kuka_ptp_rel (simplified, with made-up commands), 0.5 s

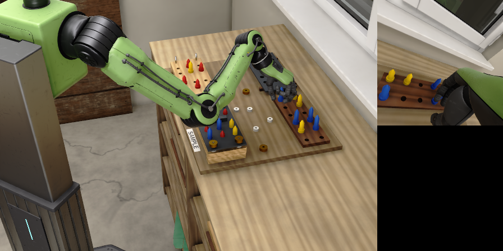R joints 25 36 88 -99 63, 524 -491 117, 0 0 -100, 26 -96 0, 22, tips 15 28 124, 24 65 125, 6 65 125, -10 40 66. Torso joints 815. Base. Camera -805 -963 1060, 68 42 -60, 50 -86 -4

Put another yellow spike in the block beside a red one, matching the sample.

PTP_REL {A1 3.79, A2 4.83, A3 -14.43, A4 2.30, A5 9.59}
GRIP(22.0)
